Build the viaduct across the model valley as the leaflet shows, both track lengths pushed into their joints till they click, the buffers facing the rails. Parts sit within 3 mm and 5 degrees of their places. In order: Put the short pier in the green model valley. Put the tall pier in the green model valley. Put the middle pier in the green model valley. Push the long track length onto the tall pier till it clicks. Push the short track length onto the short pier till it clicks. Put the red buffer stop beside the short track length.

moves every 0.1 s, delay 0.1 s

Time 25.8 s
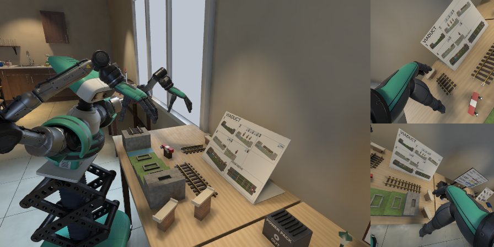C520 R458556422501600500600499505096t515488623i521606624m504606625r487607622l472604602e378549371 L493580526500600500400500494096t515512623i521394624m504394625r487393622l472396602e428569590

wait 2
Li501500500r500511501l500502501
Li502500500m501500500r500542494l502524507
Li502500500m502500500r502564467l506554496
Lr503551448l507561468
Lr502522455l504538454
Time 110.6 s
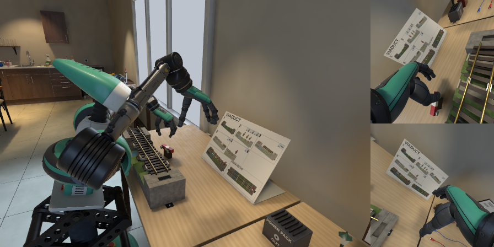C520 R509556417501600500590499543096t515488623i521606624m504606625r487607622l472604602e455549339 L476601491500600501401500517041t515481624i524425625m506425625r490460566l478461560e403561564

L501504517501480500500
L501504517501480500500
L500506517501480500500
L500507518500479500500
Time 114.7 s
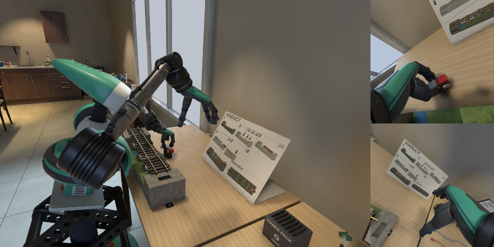C520 R510556417501600500590499543096t515488623i521606624m504606625r487607622l472604602e455549339 L477631512500600501424500435015t515468624i523438625m507438625r491460560l479460555e409565564

L499485499
L501473495500502500500e496487497
L503462489500506501500t502483494r499499498l500499498e497481494
L504458481500512502500
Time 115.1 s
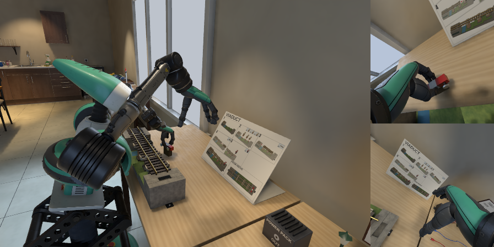C520 R510556417501600500590499543096t515488623i521606624m504606625r487607622l472604602e455549339 L477625511500600501423500436015t515468624i523438625m507438625r491460558l479459553e408563563

L505461473500516503500
L506467469499518503500r500498499
L507473468499519503500
L506478468499520503500
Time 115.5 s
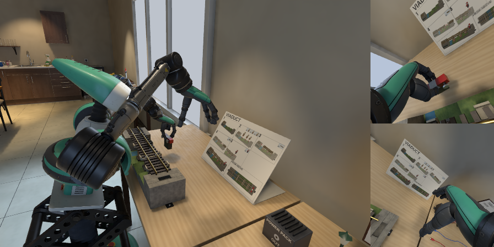C520 R510556417501600500590499543096t515488623i521606624m504606625r487607622l472604602e455549339 L479609502497600501412498452015t515468624i523438625m507438625r490458556l478458551e410556560

L505481467500520503500e514490488
L505484467500519503500e515490487
L505486466500519503500e517491486
L504487466500519503500
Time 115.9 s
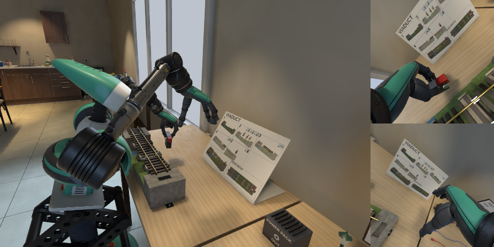C520 R509557417501600500590499543096t515488623i521606624m504606625r487607622l472604602e455549339 L481602489493600503403494478015t515468624i523438625m507438625r490457556l478458551e415552555

L503489466501519503500
L502491466501519503500
L502492465501519503500
L502494465501519503500
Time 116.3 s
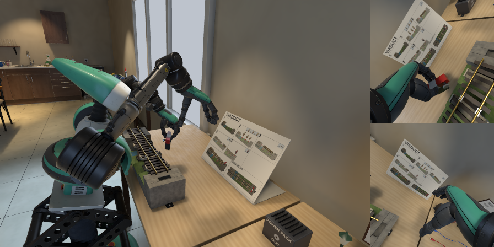C520 R509556417501600500590499543096t515488623i521606624m504606625r487607622l472604602e455549339 L482597475490599507401489505015t515468624i523438625m507438625r490457556l478458551e423550549

L501494465501519503500e519497481
L500495466501519502500e518498481
L500496466501520502500e518499480
L500498466502520502500
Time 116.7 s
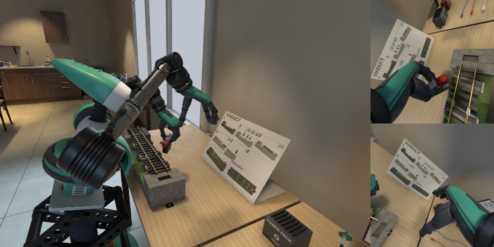C520 R510557417501600500590499543096t515488623i521606624m504606625r487607622l472604602e455549339 L482595461488599513406485531015t515468624i523438625m507438625r490457556l478458551e431549541

L499499466502519502500
L499499467502519502500
L499499468502519502500
L499499469502519501500
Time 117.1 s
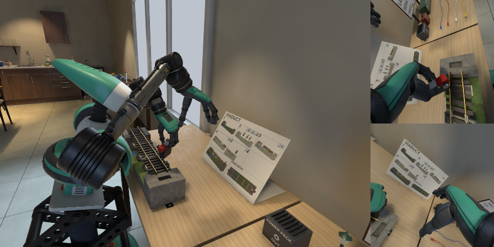C520 R510556417501600500590499543096t515488623i521606624m504606625r487607622l472604602e455549339 L481594447490598519418481554015t515468624i523438625m507438625r490457556l478458551e439550532

L499501469502519501500e514502477
L499502470502519501500
L498503470502519501500e511500474
L498508472502519501500e508498475
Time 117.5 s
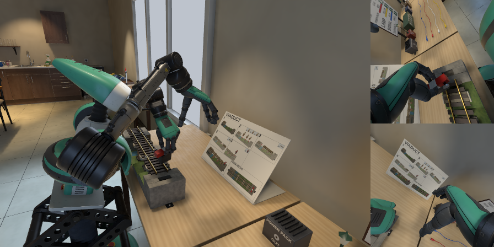C520 R510556417501600500590499543096t515488623i521606624m504606625r487607622l472604602e455549339 L481594435494597525436477574015t515468624i523438625m507438625r490457556l478458551e445551521

L499514473502518501500e503493477
L499517480502514500500e500490480
L499518489501508500500e497490488
L500514497e496492496
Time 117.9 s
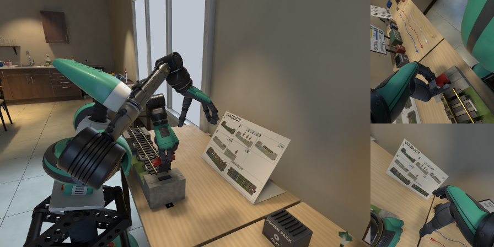C520 R510556417501600500590499543096t515488623i521606624m504606625r487607622l472604602e455549339 L481599424499596529456473586015t515468624i523438625m507438625r490457556l478458551e446549512

L500509500
hold
hold
hold
